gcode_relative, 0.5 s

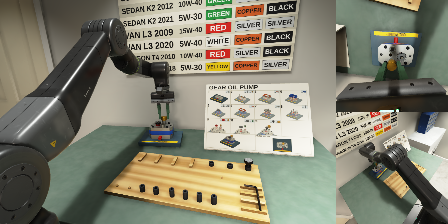R 783 -55 121, 1 0 -100, -22 97 0, 27. Base. Camera -94 -308 410, 93 25 -28, 24 -97 -5

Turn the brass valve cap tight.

G91 G1 X0.7 Y-0.6 Z-0.3 A0.0 B0.1 C6.3 S42.3
